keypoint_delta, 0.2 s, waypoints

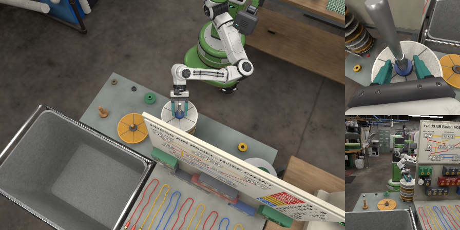R 20 1279 519, 0 61 -79, -100 0 1, 58. Base. Camera 1548, -1 93 37, 100 1 0

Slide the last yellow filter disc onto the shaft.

R499493509 B500500500
